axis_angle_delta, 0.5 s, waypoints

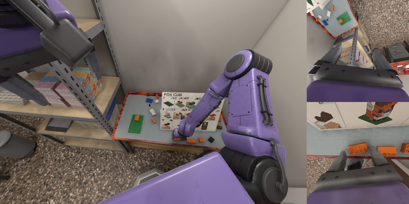R 307 -277 54, 13 -3 -99, -25 -97 0, 73. L 328 77 621, 26 14 -96, -45 89 1, 94. Base. Camera 121 -28 757, 59 -21 -78, -34 -94 0

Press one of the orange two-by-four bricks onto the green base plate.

right position: 0.0 0.0 -0.5; rotation: -0.58 -0.04 0.81 0.7
left position: 0.0 0.2 0.0
base: 0.0 0.0 0.0
